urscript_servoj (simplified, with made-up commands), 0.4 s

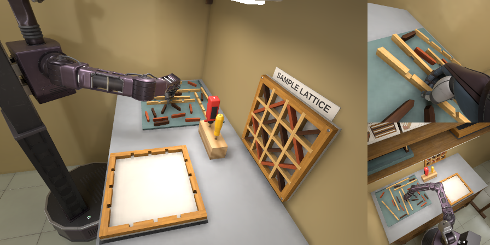R joints 80 57 -97 83 111 -44 -43, 540 -236 25, -1 0 -100, 57 82 0, 8, tips 12 30 105, 20 51 105, 6 50 105, -8 34 54, -18 33 49. Torso joints 634. Base. Camera -111 -953 614, 59 53 -61, 69 -72 5
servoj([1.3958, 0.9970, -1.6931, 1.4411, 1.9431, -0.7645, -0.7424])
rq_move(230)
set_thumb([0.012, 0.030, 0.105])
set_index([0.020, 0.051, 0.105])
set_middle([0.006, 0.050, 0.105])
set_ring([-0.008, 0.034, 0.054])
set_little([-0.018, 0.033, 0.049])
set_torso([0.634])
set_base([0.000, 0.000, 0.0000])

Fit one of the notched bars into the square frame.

servoj([1.4016, 0.9982, -1.6973, 1.4423, 1.9460, -0.7655, -0.7423])
rq_move(255)
set_thumb([0.014, 0.042, 0.100])
set_index([0.019, 0.044, 0.103])
set_middle([0.005, 0.043, 0.102])
set_ring([-0.008, 0.034, 0.051])
set_little([-0.018, 0.033, 0.045])
